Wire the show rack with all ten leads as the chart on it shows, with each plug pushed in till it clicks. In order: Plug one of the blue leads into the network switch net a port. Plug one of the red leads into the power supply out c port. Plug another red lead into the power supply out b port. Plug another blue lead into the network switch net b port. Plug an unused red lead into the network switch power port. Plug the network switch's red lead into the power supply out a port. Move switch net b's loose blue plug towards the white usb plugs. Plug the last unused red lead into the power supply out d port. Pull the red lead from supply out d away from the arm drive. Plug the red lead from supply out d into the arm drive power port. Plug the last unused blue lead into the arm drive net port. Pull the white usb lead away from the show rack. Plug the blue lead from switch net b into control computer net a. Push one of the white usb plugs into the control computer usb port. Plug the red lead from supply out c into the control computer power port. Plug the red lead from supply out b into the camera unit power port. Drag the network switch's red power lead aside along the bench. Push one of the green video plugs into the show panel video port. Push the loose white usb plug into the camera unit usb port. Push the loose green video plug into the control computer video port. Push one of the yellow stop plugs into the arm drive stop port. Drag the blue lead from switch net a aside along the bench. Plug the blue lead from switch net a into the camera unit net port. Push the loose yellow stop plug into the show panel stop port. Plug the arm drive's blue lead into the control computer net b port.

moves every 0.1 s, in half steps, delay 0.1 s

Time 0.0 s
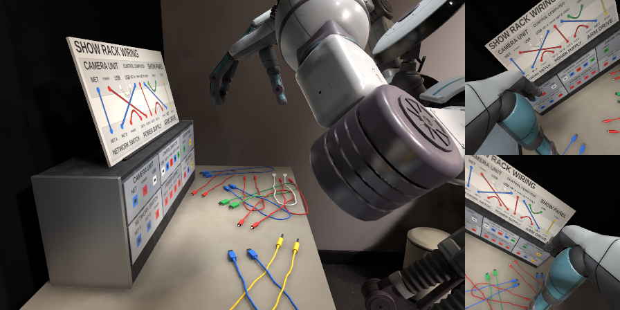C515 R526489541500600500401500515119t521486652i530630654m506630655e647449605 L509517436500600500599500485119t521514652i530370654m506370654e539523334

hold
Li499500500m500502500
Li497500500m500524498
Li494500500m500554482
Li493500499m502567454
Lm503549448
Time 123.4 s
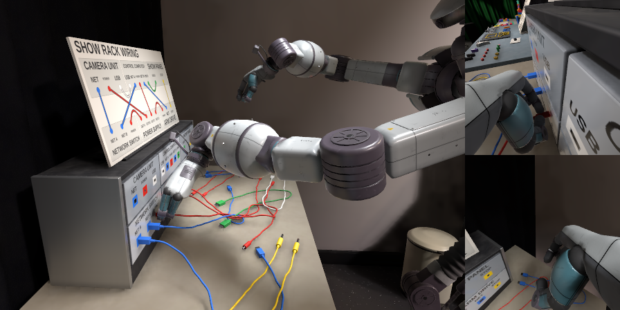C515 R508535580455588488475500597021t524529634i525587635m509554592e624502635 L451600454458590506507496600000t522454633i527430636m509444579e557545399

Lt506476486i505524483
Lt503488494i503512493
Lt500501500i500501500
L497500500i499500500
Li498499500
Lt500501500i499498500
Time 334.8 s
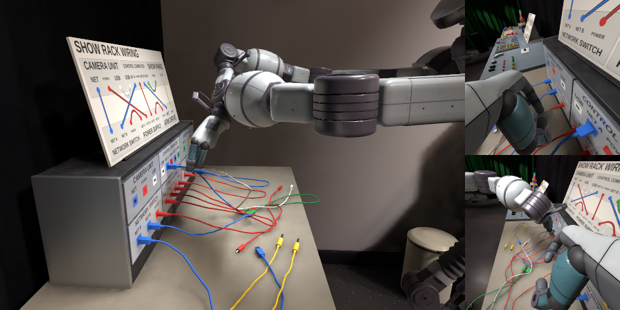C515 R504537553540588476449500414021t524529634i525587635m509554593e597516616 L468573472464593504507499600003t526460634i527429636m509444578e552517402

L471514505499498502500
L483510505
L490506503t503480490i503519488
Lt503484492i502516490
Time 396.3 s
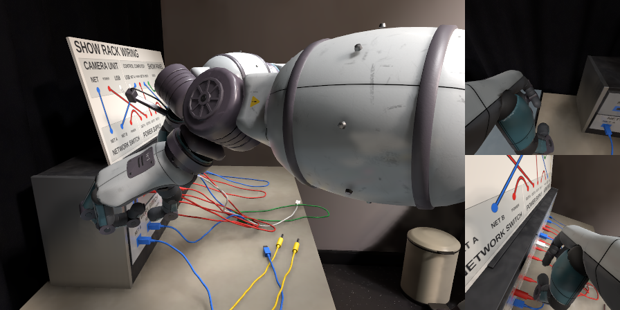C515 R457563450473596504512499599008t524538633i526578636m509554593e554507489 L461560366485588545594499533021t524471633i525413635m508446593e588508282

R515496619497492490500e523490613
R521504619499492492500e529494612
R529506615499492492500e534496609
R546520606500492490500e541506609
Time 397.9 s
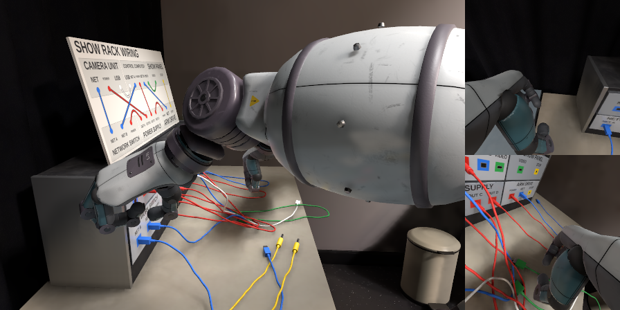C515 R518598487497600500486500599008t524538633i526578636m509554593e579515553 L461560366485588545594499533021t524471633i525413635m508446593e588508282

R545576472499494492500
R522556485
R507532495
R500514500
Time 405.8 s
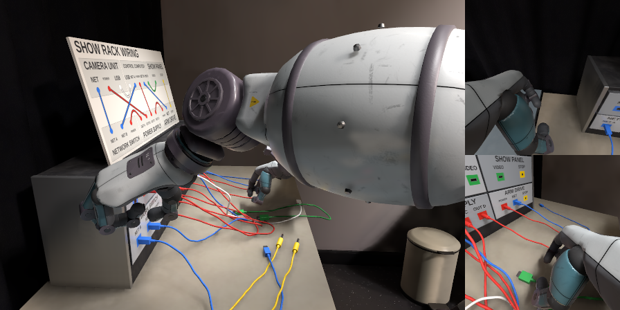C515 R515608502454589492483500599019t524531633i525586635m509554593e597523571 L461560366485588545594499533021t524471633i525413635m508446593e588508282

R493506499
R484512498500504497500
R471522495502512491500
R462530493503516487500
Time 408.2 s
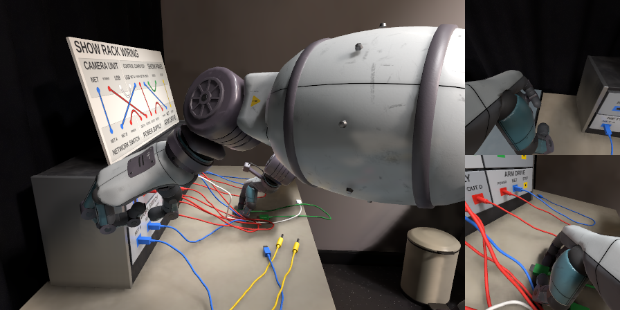C515 R506620501460592497493500600006t525537632i527574635m509554592e587529561 L461560366485588545594499533021t524471633i525413635m508446593e588508282

R500508500m500500496
Rm500500496
Rt502526487i505475485m500500496
Rm500500496
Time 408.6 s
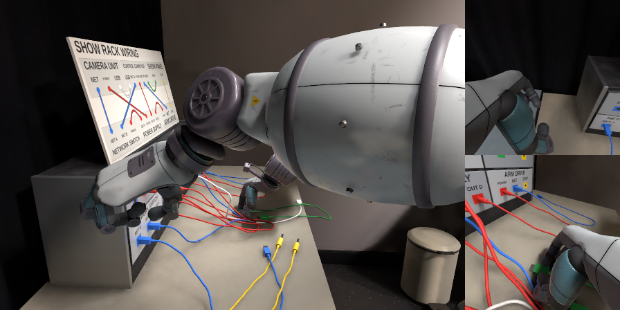C515 R506620501460592497493500600005t525539632i527574635m509554586e587529561 L461560366485588545594499533021t524471633i525413635m508446593e588508282

hold
R500506500t503527486m500500496
R500502500
R499492502
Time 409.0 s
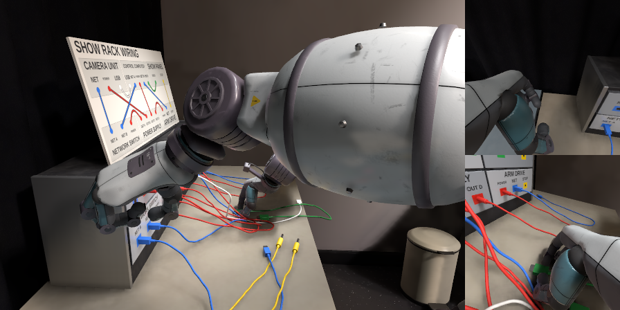C515 R506620501461592497493500600005t525539633i527574636m509554581e587529561 L461560366485588545594499533021t524471633i525413635m508446593e588508282

R500476503i505474484m500501498
R505446507t503526486i505475484e509466515
R515422517t502522489i504478487m500501497e519454525
R533416539500502500500t502518492i504481490m500501497e542454546
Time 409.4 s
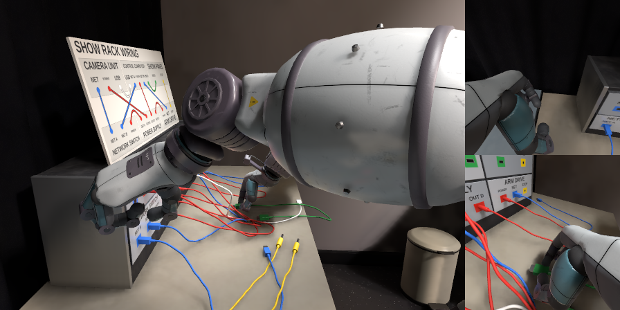C515 R507610502460592497493500600005t525539633i526574636m509555579e589523564 L461560366485588545594499533021t524471633i525413635m508446593e588508282

R551424561t502517492i504482490m500501498e566460562
R560436578501504498500t502520490i504480488e581466569
R562446590501506498500t503522489i503478486m500501501e589472568
R551452597501506498500t503525487i500476484e593476563
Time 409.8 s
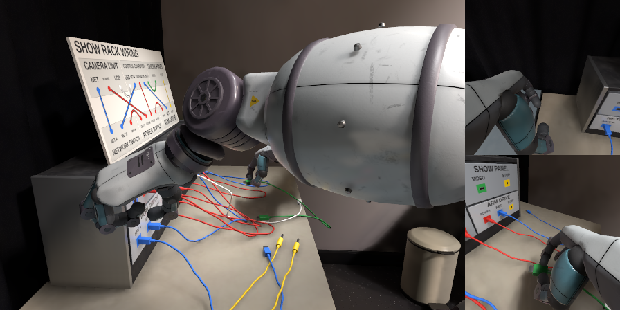C515 R518597515460592498495500600005t524539633i531574636m509556577e601517575 L461560366485588545594499533021t524471633i525413635m508446593e588508282

R532450602501508498500t504527485i503474482m500500501e592476558
R506446605500508500500e579478542
R488446605500508500500t505526487i504475484e565482531
R474444604501510498500t505522489i504478486m500501499e547480522
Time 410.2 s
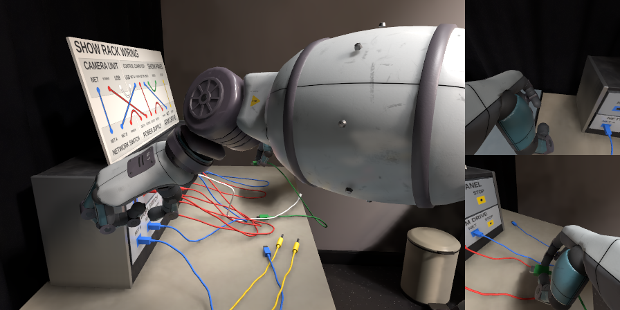C515 R523585537460592500501500600006t523539633i527574637m509556578e620512587 L461560366485588545594499533021t524471633i525413635m508446593e588508282

R460444596501510498500t505518492i504481489m500501497e530482514
R435444566500508500500t504514494i502485491m500501498e491482495
R413450533500506500500e452480477
R402468486503504500500t503518492i504483490m500499502e414486457
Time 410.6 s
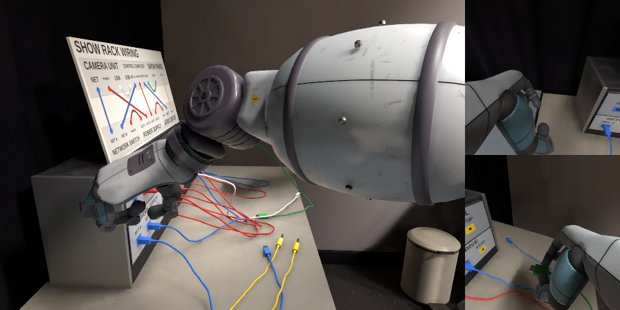C515 R510573556462592502507501600006t524539633i526574637m509557576e622507588 L461560366485588544594499533021t524471633i525413635m508446593e588508282

R396482448502504501500t503520490i504480488e397488444 Le499502502
R392496437t504523489i505478486e394492434
R391502444t504524487i503475484e396498428
R399520463t505527486i504473482e414508434
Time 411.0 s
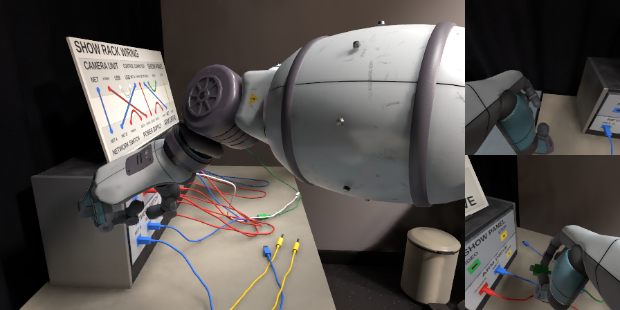C515 R489570546462592503509501600006t524539633i527574637m509556578e606505578 L460559366485588545594500533021t524471633i525413635m508446593e588508282

R404524480502500501500t505527485e426514439
R422520492e446512452
R447524499e465514467
R465512503e481504479
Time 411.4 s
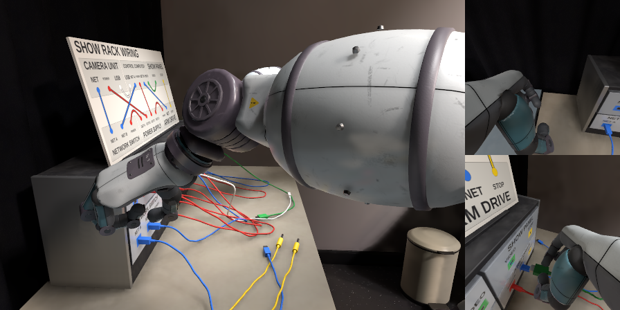C515 R471575543463593503510500600006t524539634i527574637m509556578e590508565 L461560366485588544594499533021t524471633i525413635m508446593e588508282

R479508501
R488508498
R493506499t504524487i505476484
Rt504520490i504480487m500501498
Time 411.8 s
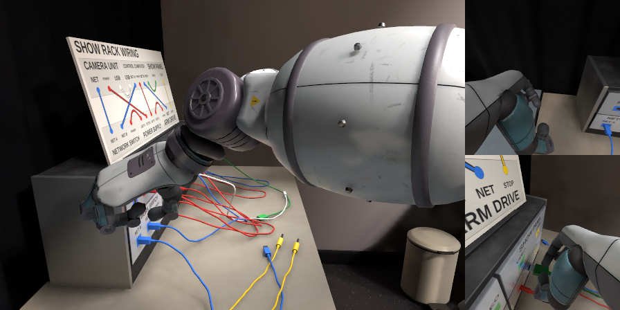C515 R467577543462592504509500600006t524539634i527574637m509556578e586509562 L461560366485588545594499533021t524471633i525413635m508446593e588507282

Rt503516492i503483490
Rt503513494i502486492
Rm500500501
hold
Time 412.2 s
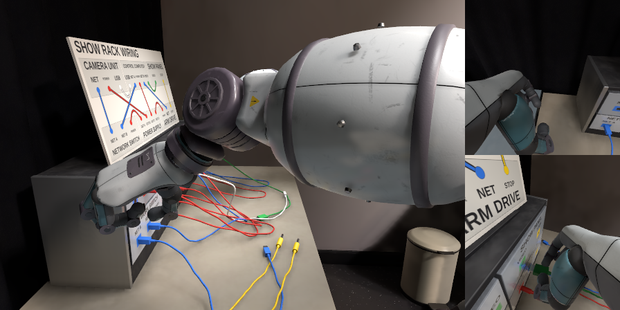C515 R466577543462592504509500600006t524539633i526574637m509557576e586509561 L461560366485588545594499533021t524471633i525413635m508446593e588507282

R500502500
hold
R497498500
R494496501503500500500
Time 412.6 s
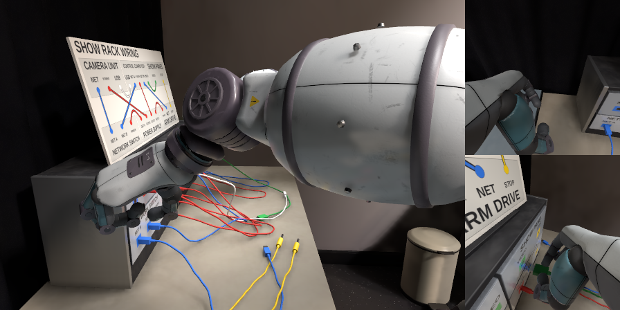C515 R466577543462592504509500600006t525539633i527574637m509557577e586509561 L461560366485588545594499533021t524471633i525413635m508446593e588507282

R492494501
R490494500503500500500
R488494498504500501500
R490496500
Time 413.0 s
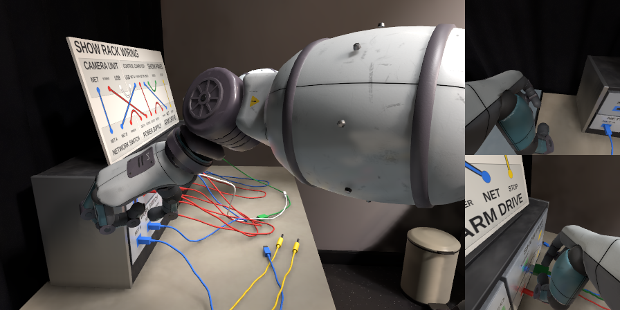C515 R464575543462592506509498600006t525539633i527574637m509557577e585508560 L461560366485588545594499533021t524471633i525413635m508446593e588507282

R492498501503500500500
R492500501
R492500501
R494500501
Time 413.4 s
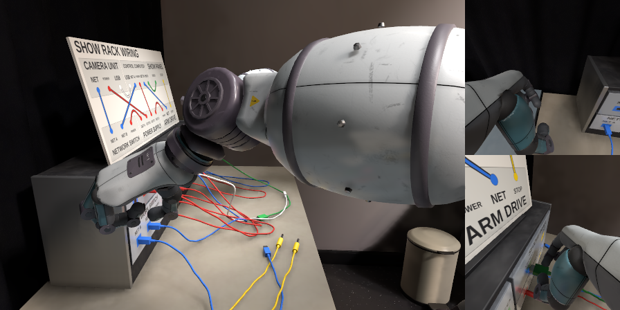C515 R463575543462592507509496599006t525539633i527574637m509557577e583508558 L461560366485588545594499533021t524471633i525413635m508446593e588507282

R494500501
R494500501500502500500
R496500499t502514494i503485492m500499501
R494500498500504500500t503517492i504483490
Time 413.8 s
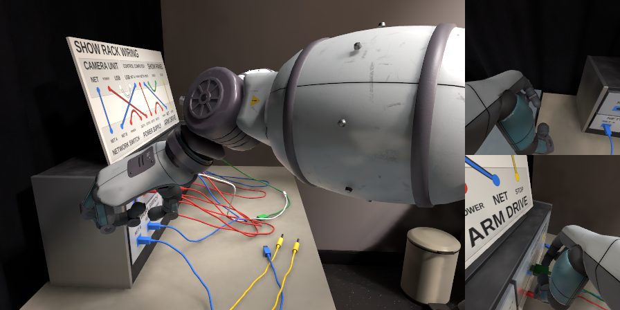C515 R462575544462592507510496599006t524539633i527574637m509557577e583509557 L461560366485588545594499533021t524471633i525413635m508446593e588507282

R490500497500506500500t503520491i504480488
R487500497t504522489i503478486
R484500498500502500500t505524488i501475484
R484502500t507527486i505473482
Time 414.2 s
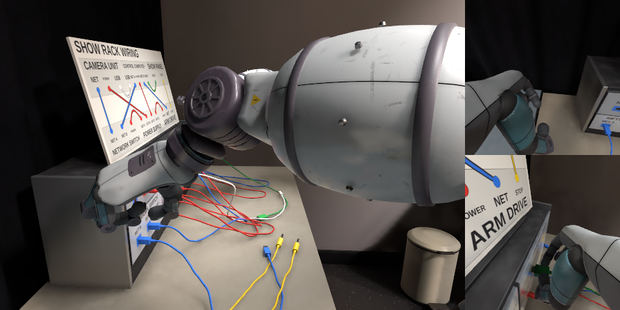C515 R461575544462592509513496599006t522539633i527574637m509556578e581509556 L461560366485588545594500533021t524471633i525413635m508446593e588507282

R483502499
R481502498
R481504498
R481502498t506527486
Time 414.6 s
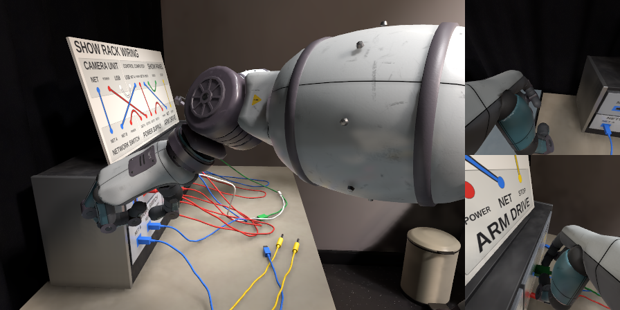C515 R459575544462592509514496599005t522539633i526575637m509556578e580510554 L461560366485588545594500533021t524471633i525413635m508446593e588507282

R480502499
R480502499
hold
hold
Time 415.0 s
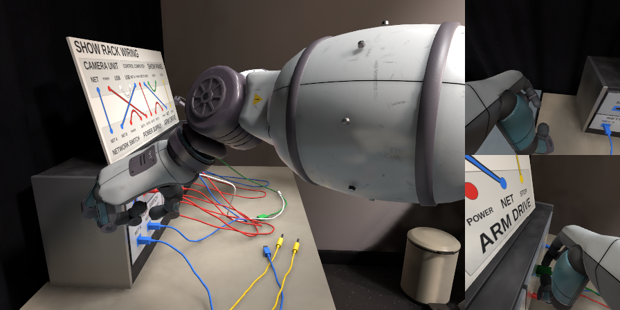C515 R459575544462592509514496599005t519540633i526575637m509556578e579510553 L461559366485588545594500533021t524471633i525413635m508446593e588507282

hold
hold
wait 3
R494504501500500500500
hold
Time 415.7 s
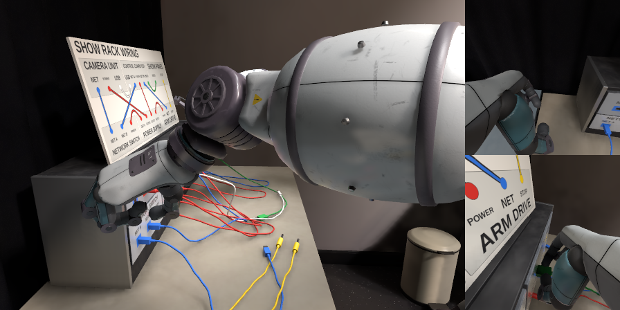C515 R459575544462592509514496599005t519540632i526574637m509556578e579510553 L461559366485588545594500533021t524471633i525413635m508446593e588507282

R494504501
hold
R497502500500500500500
hold
R497502500
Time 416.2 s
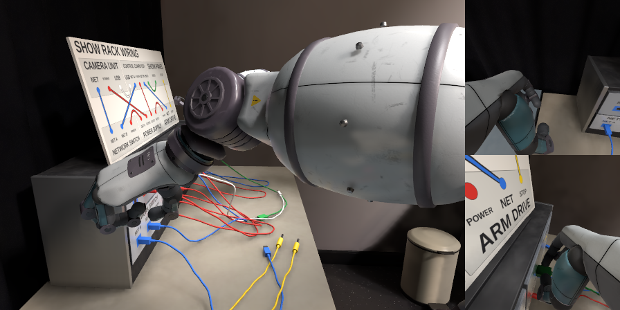C515 R459575544461592510515496599005t519540633i526574637m509556578e580510554 L461560366485588545594499533021t524471633i525413635m508446593e588507282

hold
hold
R500500500500500500500
hold
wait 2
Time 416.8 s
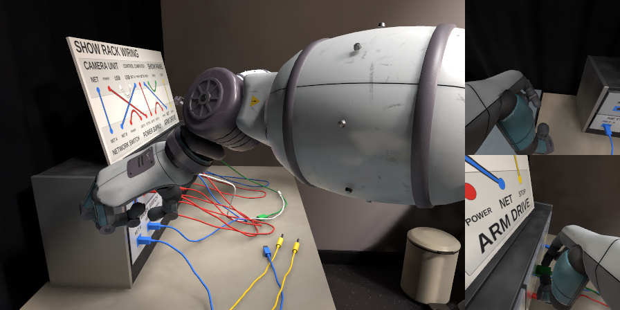C515 R459575544461592510515496599005t520540633i527574637m509556578e580510554 L461560366485588545594499533021t524471633i525413635m508446593e588507282

Rt504517492i503483490 L511494499t500503500i499497500
R499502502t501503499i501497499 L524490501t500507503i499494503
Rt500499500i500501500 L544486515t498509508i498491508
L562490534t497510513i498493511
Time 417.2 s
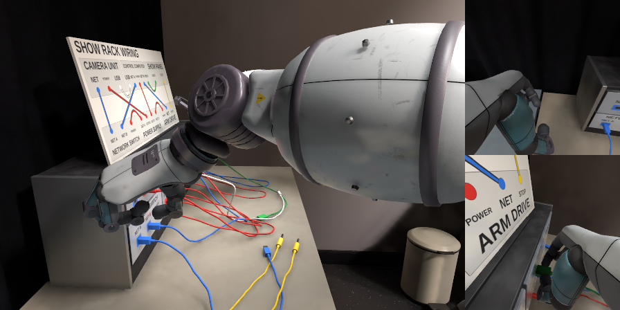C515 R459575544461592510515496599005t519540633i526575637m509556578e580510554 L463559366485588545594500533026t524474634i525410636m508446593e590507280

Rt501499500i500501500 L567504566t497509515i497489516e507496495
R497502500t501500500i500499500 L563520594t501506512e487496510
R492500501498498499500t501498500i500502500 L555530610
R487496500t501493502i499507499m500499504 L553536613t501501502
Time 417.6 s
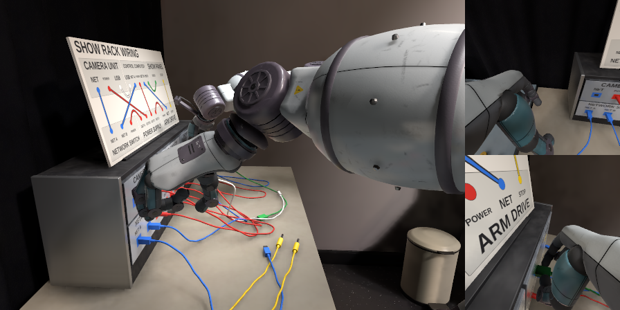C515 R459575544461592510515496599008t520537633i526576637m509556578e580510554 L479560382484588545594500533046t522487652i521395654m508446593e589508281

R496486499500498497500t503491500i499510498m500499507 L550536614t501501501e450508544
R514476498t504498500i500502498m500500507 L550534614t501502500e447508547
R545460505t503500499i500500499m500500508 L553534613t499502500e445512553
R574452510t502498500i500502500m500500507 L555536615t498501500e443516559
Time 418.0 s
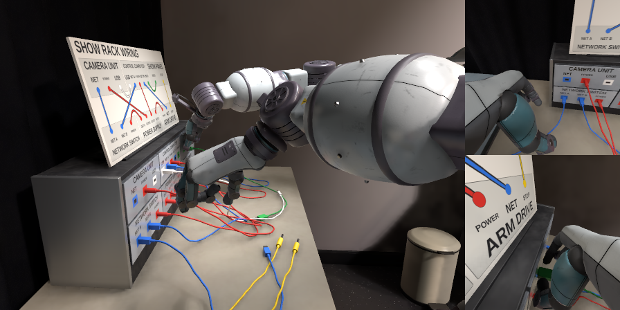C515 R459571544463592509513496599018t523531633i526583635m509555585e582507556 L490568406485588545594499533047t524488653i521395655m508446593e578510291

R599464523499492502500t500495500i499505500m500499506 L552530615500502500500e441516568
R616492534498484503500t500497500e607488600 L551536612e440520575
R617512539495472506500t501500500e630492606 L550532611500504500500e445520576
R611518537494460508500t500501500e646504603 L548532607500506500500e449520577
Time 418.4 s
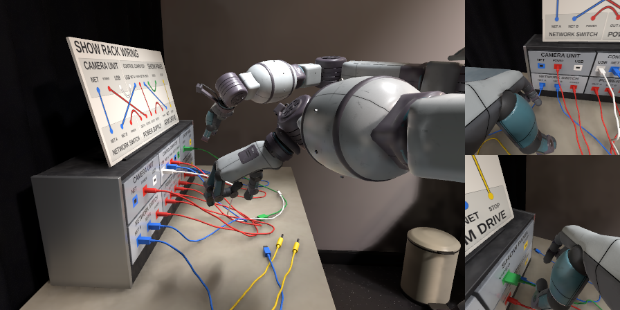C515 R478565548460592507508496600022t524528633i525587635m509554592e596504571 L499574427485588545594499533047t522488653i521395655m508446593e568513302

R601520534495460506500t500501500e645516587 L548534607500508500500e451522581
R586516527495464506500e630518568 L549534608500508500500e452522590
R559512519495474503500 L550536611500508500500e455526592
R537508511496484502500 L550536611500510500500e460530596
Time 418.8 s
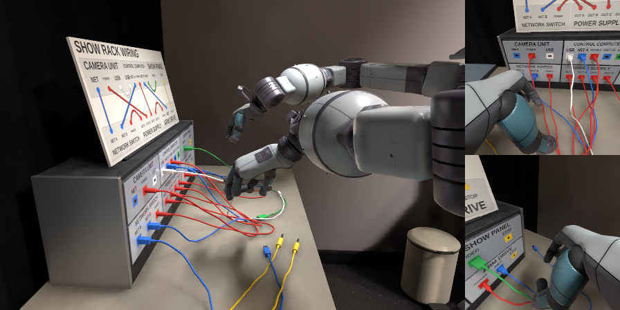C515 R499569554455589493481499598022t524529633i525587635m509554592e625506589 L510581451487588545596500528047t522488653i521395655m508446593e558518320

R518504504 L549536613500508500500e463530601
L550536611500508500500e468530605
L550534611500508500500e474530607
L551536612500508500500e480532609
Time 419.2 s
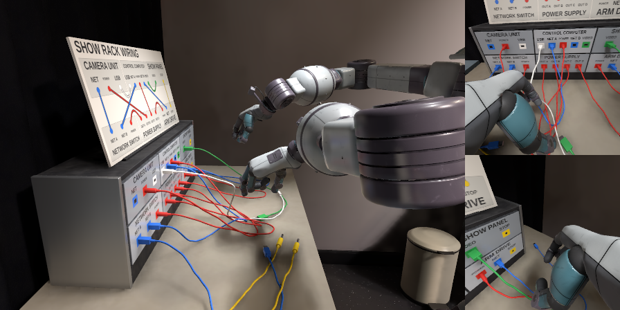C515 R504570555455589488474500597021t524529633i525587635m509554592e633508592 L523589478491588546598500521047t522488653i521395655m508446593e548526348

L551534612500508500500e486530611
L551534612500508500500e491530611
L550534611502508501500e498532608
L548532607502508501500e504530605
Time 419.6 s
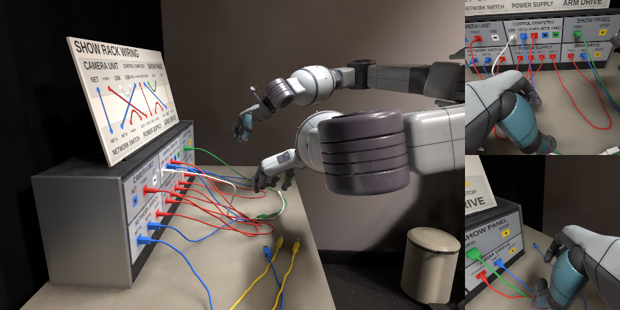C515 R504570555455589488474500597021t524529633i525587635m509554592e633508592 L533596499493588546599499516047t522488653i521395655m508446593e546531366

L542528592500506500500e508526590
L536524574500506500500e510522574
L525514553e509514550
L516510531e507512533
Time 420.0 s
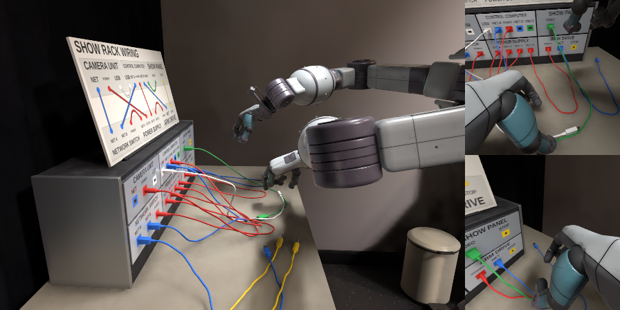C515 R504570555455589488474500597021t524529633i525587635m509554592e633507592 L543603521496589546599499510047t522488653i521395655m508446593e548537389

L507504513502500501500e503504515
L502502504e501500506
hold
hold
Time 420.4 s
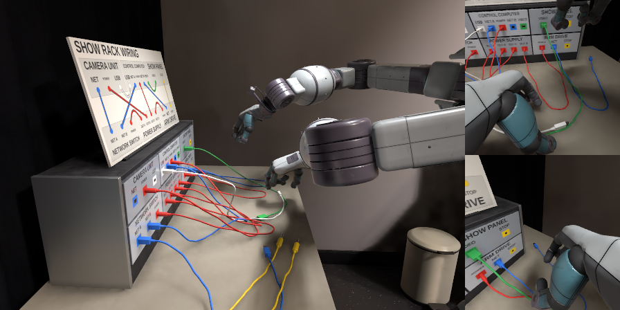C515 R504570555455589488474500597021t524529633i525587635m509554592e633507592 L544604524495588547599500510047t522488653i521395655m508446593e548537391

hold
hold
L481504521496500505500
L462508541493498509500e512518546
L453510552491498511500e520546552
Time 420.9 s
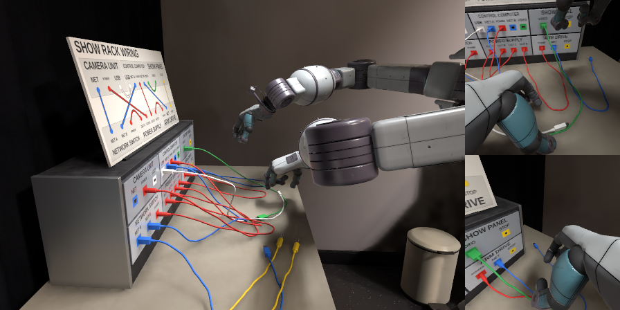C515 R504570555455589488474500597021t524529633i525587635m509554592e634508592 L542604526494589546599501510047t522488653i521395655m508446593e548537392

L451514553492498514500e527564550
L449514551492496514500e532568553
L452512551493496515500e536564557
L463518540493496512500e535558549
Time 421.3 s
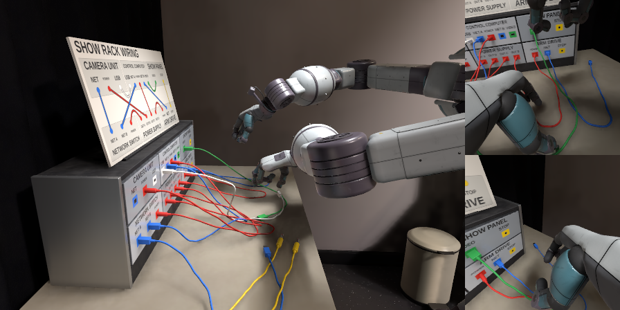C515 R504570555455589488474500597021t524529633i525587635m509554592e633508592 L530607538485591539599511512047t522488653i521395655m508446593e556552407

L476522527494496511500e533550536
L487526513e525544517
L498528503e518538506
L506520499e510526500
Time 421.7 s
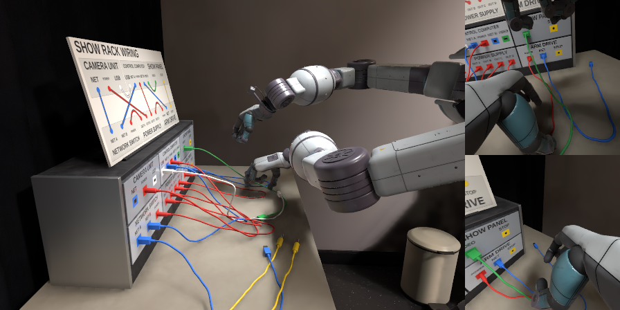C515 R504570555455589488474500597021t524529633i525587635m509554592e634507592 L525611543480591535598517513047t522488653i521395655m508446593e560559412

L510508500e506512502
L520508503
L533508506t498503500
L545508508t498504500
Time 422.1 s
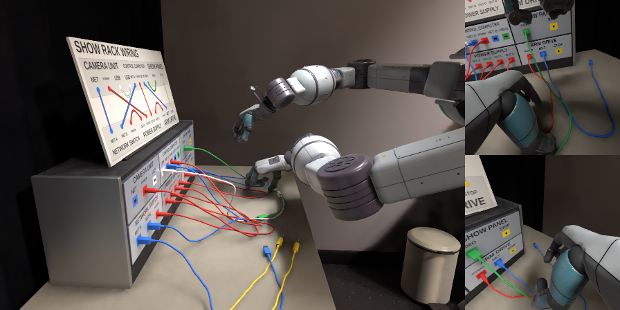C515 R504570555455589488474500597021t524529633i525587635m509554592e633507592 L527612543479591536598517513044t523485653i521395655m508446593e562562412

L549506506497500500500t497506500e507508511
L550508499t497507500e503506505
L546508490498500499500t496508500e504510495
L541508474500500497500e500514477
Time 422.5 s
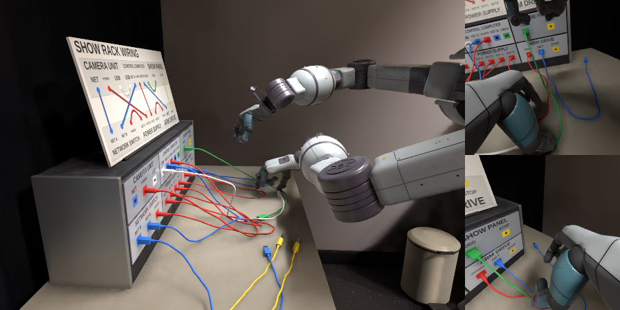C515 R504570555455589488474500597021t524529633i525587635m509554592e633508592 L537612544479591535598517513043t523484653i521395655m508446593e563564413

L538510461499500494500t497506500i500502498e496514466
L532514459501502493500t498502498i500501500e496516463
L527518466499502494500t498494499i501508500m500500499e498516468
L521520481499500494500t499481498i503521499m500500496
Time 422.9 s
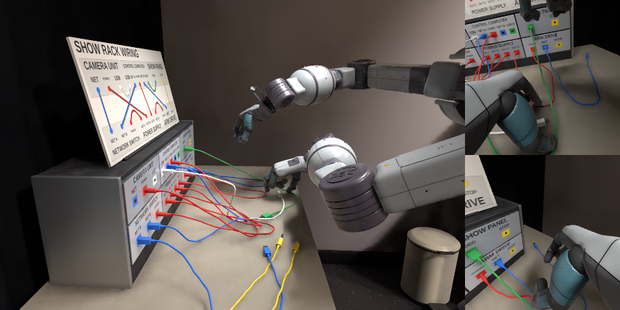C515 R504570555455589488474500597021t524529633i525587635m509554592e634507592 L545613537483592537598513513043t525485653i521397653m508446593e562567407

L514520496498500496500t498477497i503527496
L509522502497500498500t498470493i504531492m500500496
L508524503t498476493i503522493m500500496
L508522503498500499500i502511496m500500496
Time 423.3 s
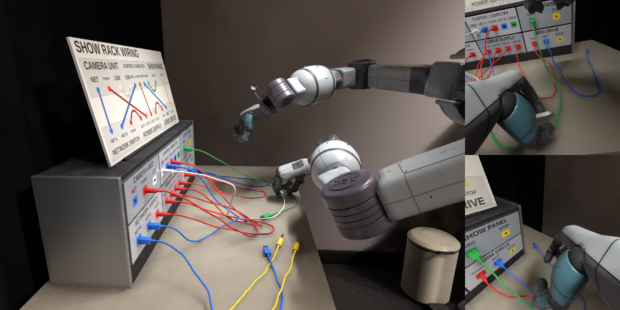C515 R504569555455589488474500597021t524529633i525587635m509554592e634508592 L549615535487592537599509513005t527461649i524424650m508446589e563569405

L508520503t499490497i502511496m500500496
L509524505m500500496
L509526505m500500496e515522504
L508526506m500500496e515524504
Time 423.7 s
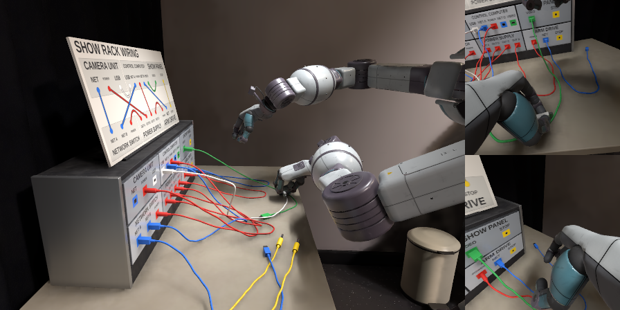C515 R504569555455589488474500597021t524529633i525587635m509554592e633507592 L550616535486592537599509514000t527451646i525427649m508446584e564570406

Li502513495m500499497
hold
L506526505m500499499
hold
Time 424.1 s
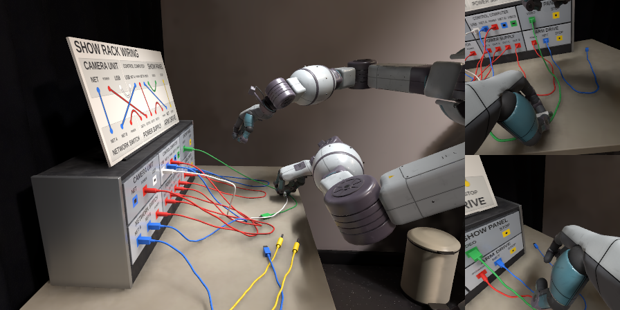C515 R504569555455589488474500597021t524529633i525587635m509554592e633508592 L550616536486592537599510514000t527449645i525426649m508445579e565572406

L503518502
L502510501
L502504501t498494497
L500498500t499494497
L491498498
